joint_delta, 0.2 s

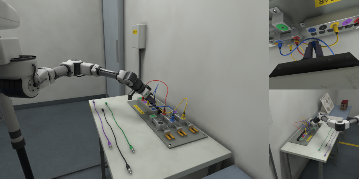R joints -60 91 97 106 -52 -55 -60, 882 65 954, 70 0 -72, 0 100 0, 11. Torso joints 673. Base. Camera 431 -699 1335, 37 87 -33, 92 -38 1

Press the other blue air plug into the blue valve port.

R497484508501526507490489 B500500500
